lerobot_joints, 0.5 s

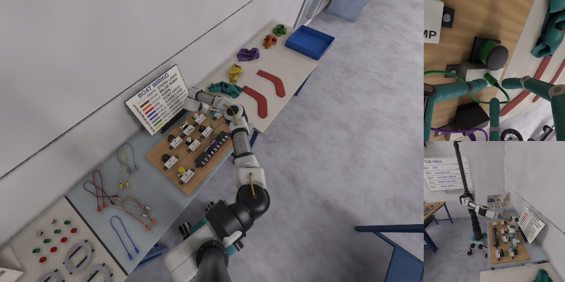R joints 85 37 -110 49 -121 82 -67, 663 -538 75, 0 -69 -72, -2 -72 69, 24, tips 0 -19 200, 16 9 200, -16 10 200. Torso joints 451. Base. Camera 33 -47 1105, 38 -27 -89, -59 -81 0
{"j1.pos": 85.0, "j2.pos": 36.6, "j3.pos": -110.1, "j4.pos": 48.6, "j5.pos": -121.2, "j6.pos": 82.3, "j7.pos": -67.5, "grip.pos": 14, "thumb_x.pos": 0.0, "thumb_y.pos": -18.8, "thumb_z.pos": 199.9, "index_x.pos": 16.3, "index_y.pos": 9.2, "index_z.pos": 200.0, "middle_x.pos": -15.7, "middle_y.pos": 9.5, "middle_z.pos": 199.8, "t1.pos": 451.2, "forward.pos": 0.0, "left.pos": 0.0, "turn_left.pos": 0.0}

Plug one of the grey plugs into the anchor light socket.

{"j1.pos": 89.5, "j2.pos": 40.4, "j3.pos": -109.1, "j4.pos": 55.3, "j5.pos": -119.2, "j6.pos": 84.8, "j7.pos": -69.9, "grip.pos": 14, "thumb_x.pos": 0.0, "thumb_y.pos": -19.2, "thumb_z.pos": 199.9, "index_x.pos": 16.3, "index_y.pos": 9.0, "index_z.pos": 199.9, "middle_x.pos": -15.4, "middle_y.pos": 9.5, "middle_z.pos": 199.9, "t1.pos": 451.2, "forward.pos": -0.1, "left.pos": -0.1, "turn_left.pos": 0.0}
